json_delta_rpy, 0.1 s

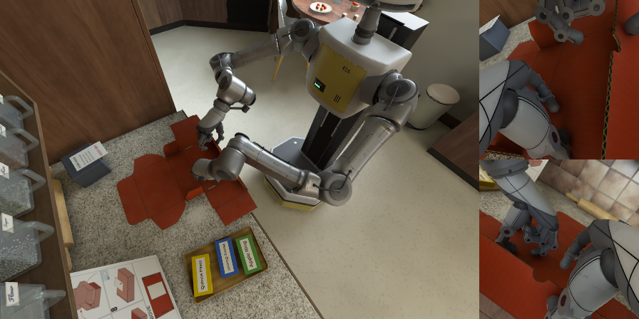R 671 -58 961, 19 20 -96, 97 12 21, 26, tips 15 21 122, 17 79 123, 7 47 81, -11 44 71. L 739 22 906, -3 -3 -100, -55 83 -1, 14, tips 16 -30 120, 18 -73 120, 7 -47 78, -11 -43 69. Base. Camera 845 403 1647, -29 -44 -85, -83 55 0

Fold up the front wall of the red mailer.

{"right": {"position": {"x": 3.5, "y": -0.3, "z": -1.6}, "grip": 0.08}, "left": {"grip": 0.22, "index": {"index_x": -0.1, "index_y": -1.0, "index_z": -0.1}}}
